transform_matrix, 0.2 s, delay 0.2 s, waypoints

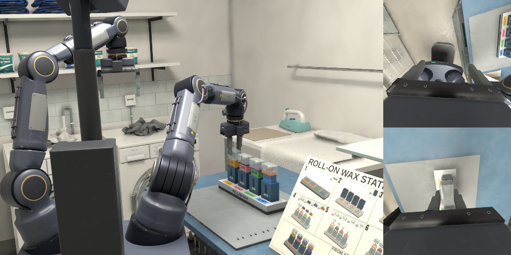R 563 -484 176, 8 3 -100, 35 -94 0, 31. L 374 -55 457, 0 0 -100, 0 -100 0, 110. Base. Camera -1096 -148 622, 98 -10 -20, -11 -99 -4
right matrix: 0.934 0.348 0.078 0.563 0.347 -0.938 0.027 -0.484 0.082 0.002 -0.997 0.176; gripper: 0.031
left matrix: 1.000 0.000 -0.002 0.374 0.000 -1.000 0.002 -0.055 -0.002 -0.002 -1.000 0.457; gripper: 0.110
base: 0.000 0.000 0.000

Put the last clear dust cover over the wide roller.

right matrix: 0.937 0.348 0.001 0.563 0.348 -0.937 0.001 -0.484 0.001 -0.001 -1.000 0.172; gripper: 0.028
left matrix: 1.000 0.000 -0.001 0.373 0.000 -1.000 0.001 -0.055 -0.001 -0.001 -1.000 0.457
